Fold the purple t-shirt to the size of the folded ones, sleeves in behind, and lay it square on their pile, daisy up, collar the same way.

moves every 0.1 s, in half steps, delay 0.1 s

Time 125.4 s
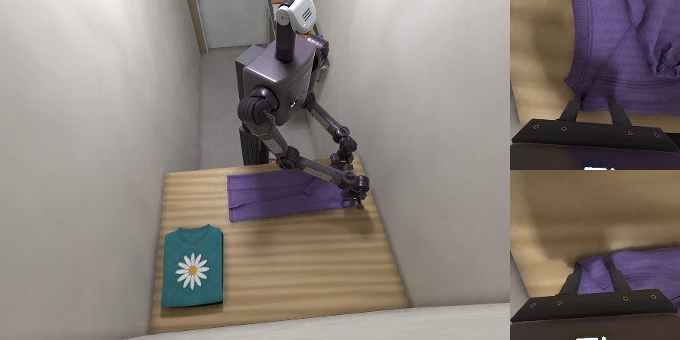C560 R613825382497600500400497491050e530749407 L608825435497600500401497490050e560760510

R497506500500500500493 L499506501500500500493
hold
hold
R497506500501500499504
R497506500501500499508
hold
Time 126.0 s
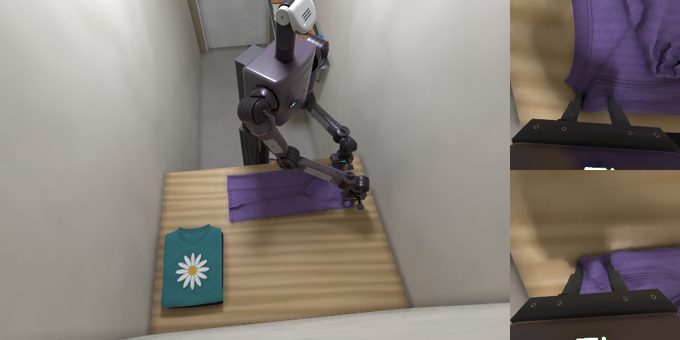C560 R613825382497600500400497491043e530749406 L608825435497600500401497490044e560760509

R499506501499500499493 L499506501501500499492
hold
hold
R497506500501500499497
R497506500501500499492 L500506503500500500493
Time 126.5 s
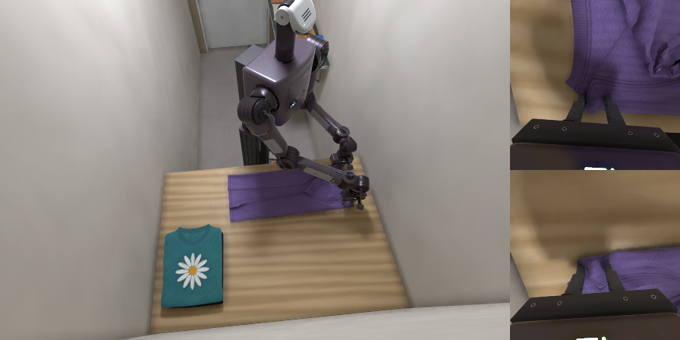C560 R613825382497600499400497491034e530749407 L607825435497600500401497490036e560760509

hold
hold
hold
R499506501500500500493 L500506503501500499492
hold
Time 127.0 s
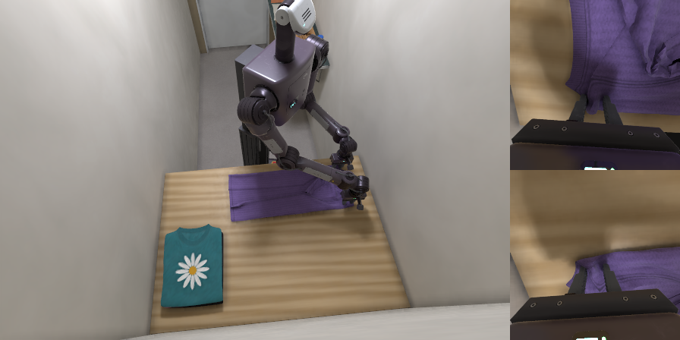C560 R613825382497600500400497491023e530749406 L607825435497600500401497490022e560760509

R500506500499500499497
hold
R499506501501500499494 L500508503500500500493
hold
hold
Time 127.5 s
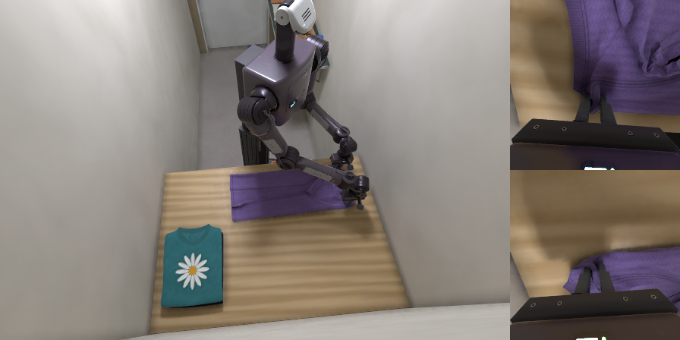C560 R613825382497600500400497491015e530749407 L607825435496600500401496490016e560760509

hold
R499506501500500500492 L499506504501500499492
R499506501500500500492 L499506504501500499492
L499508504501500499495
R497506500 L499508504500500500495
L499508504500500500500
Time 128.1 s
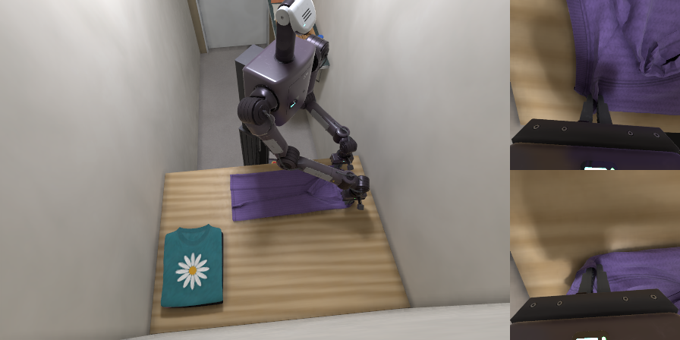C560 R614825382497600500400497491006e530749407 L608825435497600500401497490006e560760509

hold
hold
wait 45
R496502499499500499500 L499504501499500499500
R496498496 L499500499497500497500
R494492491499502496500 L499494496496502496500
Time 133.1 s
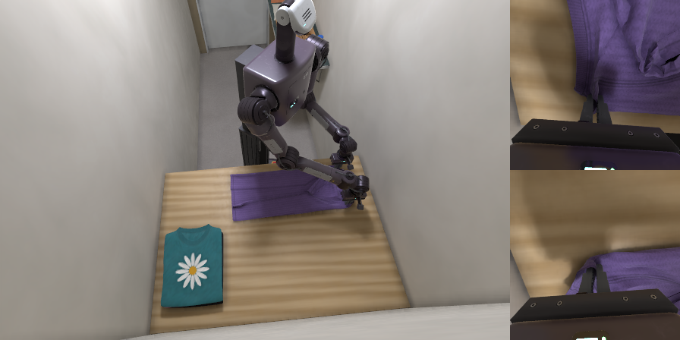C560 R613825382498600499400498490005e530750407 L608824434498600498401498490006e560760510

R492486489497502494495 L500486492496504496500
R489478489497504494500 L502478490494504494500
R489472486496506493500 L502472487492506491500
R489468483496506493500 L500468486490506490500
R489462483496508490500 L503464483490508490500
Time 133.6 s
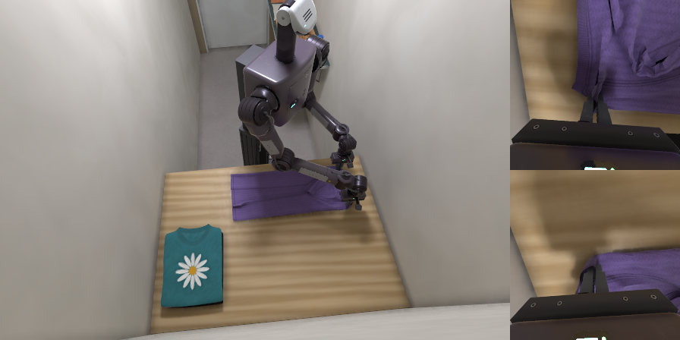C560 R611818378504600496400504495002e523753407 L609818431504600492400504495006e560760513

R489458480496508490500 L505458482490508490500
R488456479496508490500 L505454479489510489500
R489448477496510487500 L503450477489510489500
R486444477497510486500 L505444476490510487500
R485438476496510484500 L506438475489512486500
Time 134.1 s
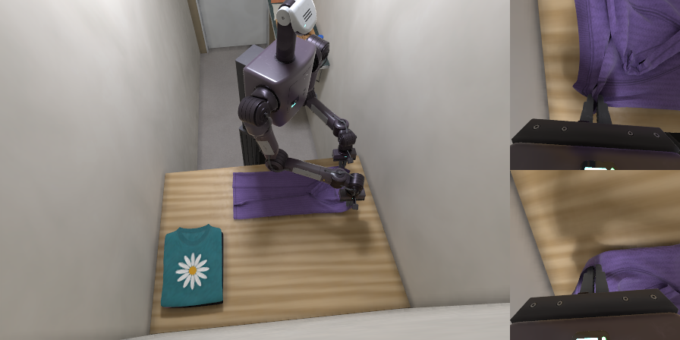C560 R608805371515599492401515503002e516756409 L610805425513597481401514503006e562760515

R485436473496512484500 L506434472487512484500
R483432471496512484500 L505432470487514484500
R483430471496512484500 L505430470487514484500
R483430471496512484500 L503430469487514484500
R485434473497510486500 L505434470489514486500
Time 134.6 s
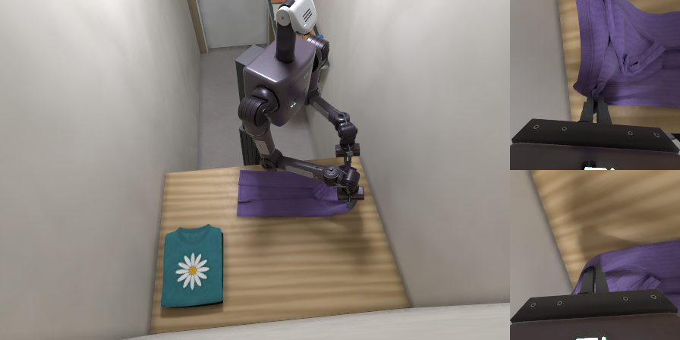C560 R604786363528595486406530513002e511758411 L612786416524591468405530513006e568760515

R490460484499506490500 L503460483494508491500
R497486497 L500486494
L499500501499500499500
hold
hold
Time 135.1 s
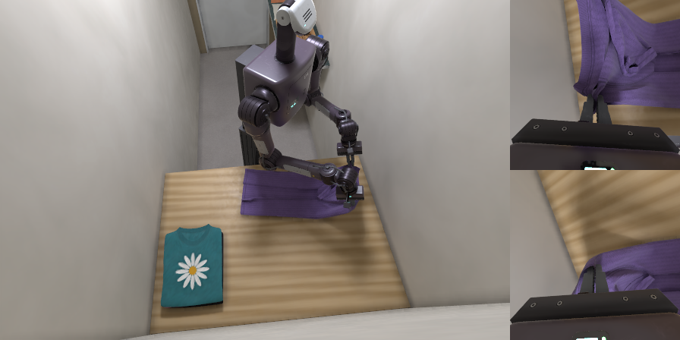C560 R603781361532594485407534515002e510758412 L612781414527589464407534515006e569760514

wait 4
L499498501
hold
hold
R490468487499504493500 L500468486496506493500
R485438473496510484500 L503438469490512487500
R483428469496512482500 L503428463490514484500
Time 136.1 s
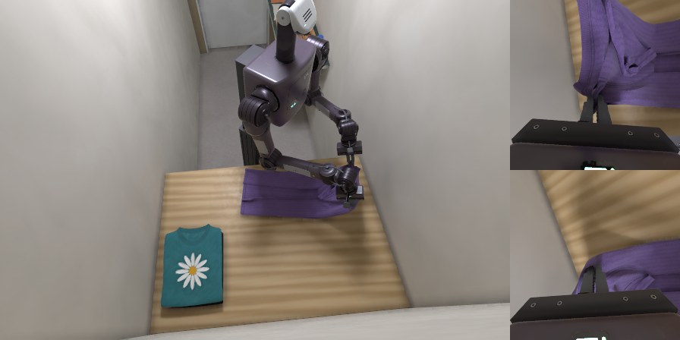C560 R602777359535592483409538517002e510758413 L613777412529588462409537517006e571760512

R482430470497510483500 L501430463489514483500
R483428469496510484500 L502428465487514484500
R485428470495512483500 L503428466489514486500
R483426471495510483500 L502426465489514486500
R483426474495510483500e524494502 L502424467487514484500
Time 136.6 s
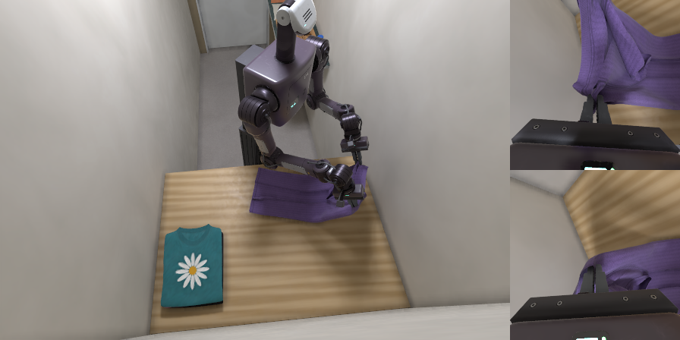C560 R598757350548585476419553524002e514757414 L614757401535579449418552524006e576759503

R485426476493510484500 L502424470489514483500
R486424477493510484500 L503424472490512484500
R486422480495510483500 L503424472489512486500
R486422483493510482500 L503424475489512486500
R487422484492508483500 L503420480490512484500
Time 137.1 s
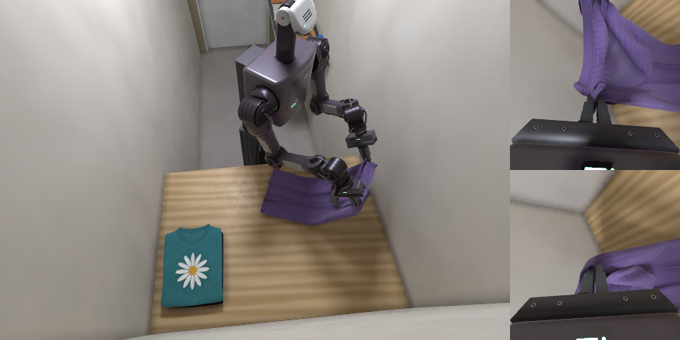C560 R595736343558575467431566528002e519755413 L615737393538568437430566528005e579756492

R489420489493508484500 L502420484490510484500
R490420496493508484500 L503420489490508484500
R492418500490508484500 L504420493492508483500
R493418501492506486500 L503418497493506484500
R493420504493506484500 L503418500492506486500e510480462
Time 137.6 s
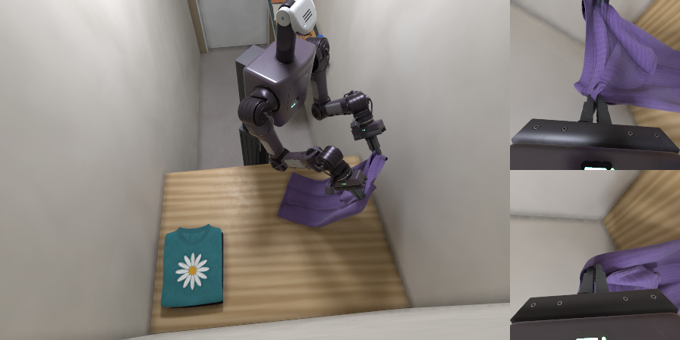C560 R592714341565563457443578528002e524752405 L616715389541556428443577528005e580752480

R494418506493504484500 L503418500492506486500e515480469
R496418507492504486500 L504418501492506486500e522478471
R496418507492504486500 L504418501492504486500e526474469
R493420507495504486500 L504420501492504486500e525472468
R493418507495504486500 L504420501492504486500e526470469
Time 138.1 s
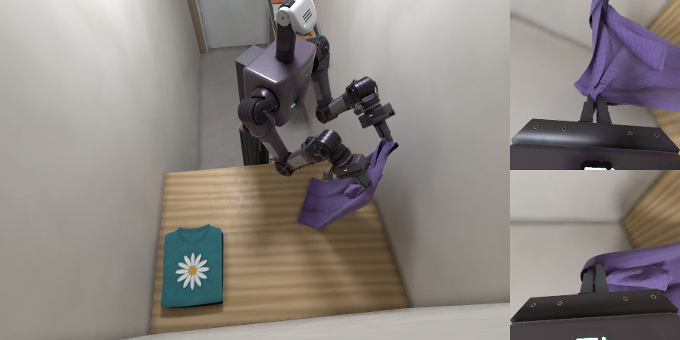C560 R591692341571551450456586525002e531746396 L618692388544545423455586525005e584745470

R496418507492504486500 L503418503492504486500e523466466
R497418508492502486500 L503418503493504487500e523464466
R496418510493502487500 L501418504492504489500e523462466
R496418510493502487500 L503420506490502487500e523460469
R496418510493502487500 L504420507492502486500e520458469
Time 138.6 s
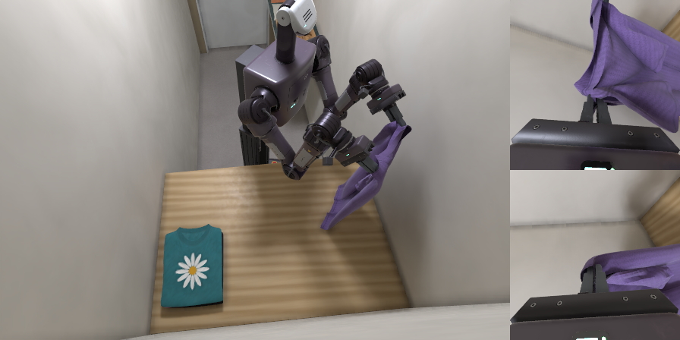C560 R590670343575538446467592520002e539736387 L619670388546535418467592520005e591735461

R497420511493502487500 L503420509493502487500e517456469
R496424513493500487500 L503422509493502490500e520454475
R496428513492500489500 L503428509493502490500e517456478
R498432513493500490500 L501432510493500490500e512460478
R498438513494500491500 L501438510493500490500e509464480
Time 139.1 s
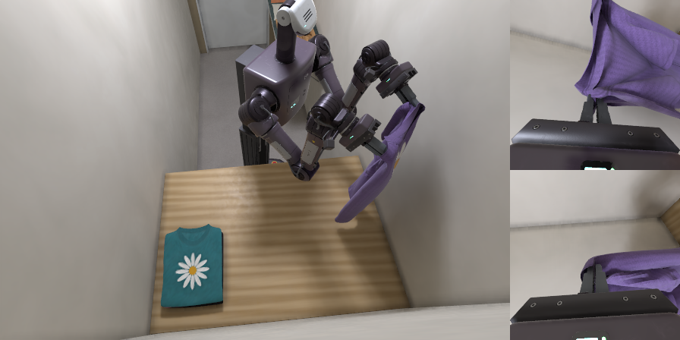C560 R589649345578526443478596515002e545723380 L620649389547525415477596516005e595723453

R498442513494500491500 L501444510494500491500e506466483
R498448510494500491500 L501450510494500494500e506470486
R498454510496500493500 L500454508494500494500e510472490
R497460511497500494500 L501460507496500493500e513474496
R498464510497500494500 L501464510496500493500e511476497
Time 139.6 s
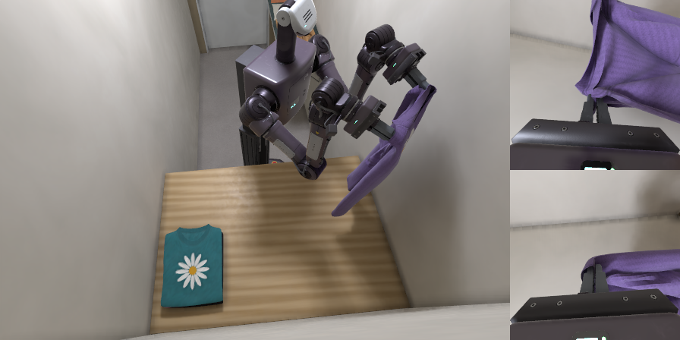C560 R589635347579519442485598511002e549714377 L620635390549518414484598511005e598714450

R500470508496500496500 L500470508e507482496
R500476508497500497500 L498476507497500497500e500486494
R498480507 L498480507e497490494
R497484506499500499500 L500486506e499494496
L499492504499500499500e499498499
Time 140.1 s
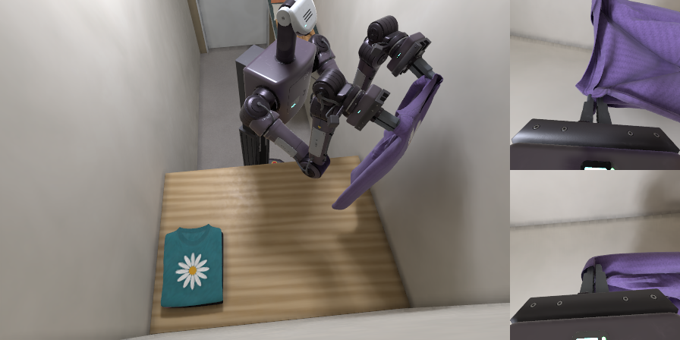C560 R589629348580516442487599509002e550709376 L621629391549515414487599510005e599709449

R499496504 L499496504e501502501
Le499502501
hold
hold
hold
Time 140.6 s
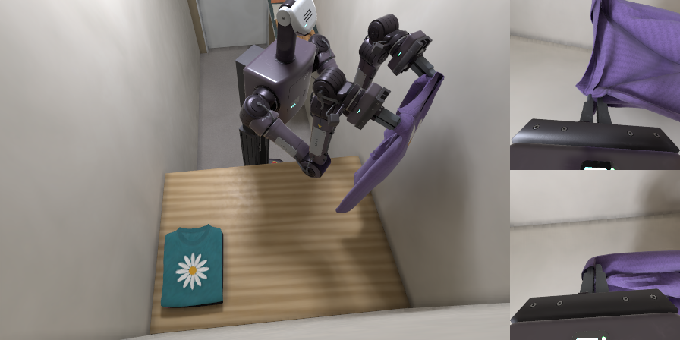C560 R589628348580516442487599509002e550709376 L621628391549514414487599509005e599709449

hold
R500498506
L497498506
hold
hold
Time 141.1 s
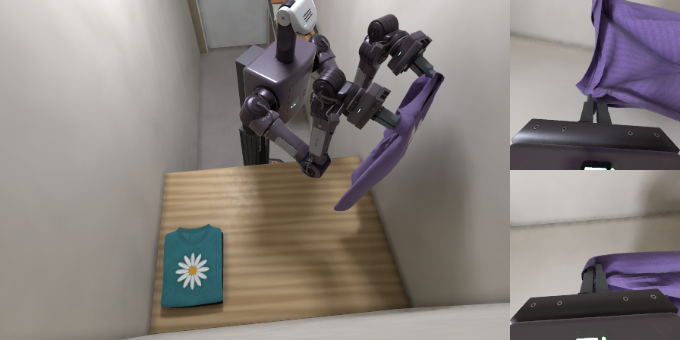C560 R589628348580516442487599509002e550709376 L621628392549514414487599509005e599709449

hold
hold
hold
hold
hold
hold
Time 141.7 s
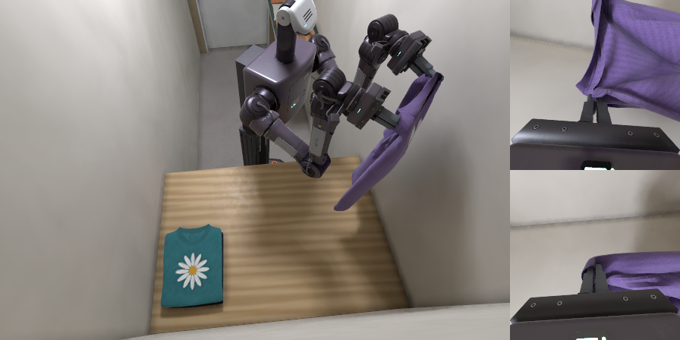C560 R589628348580516442487599509002e550709376 L621628392549514414487599509005e599709449

hold
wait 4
Le510498504
hold
Le517494509
hold
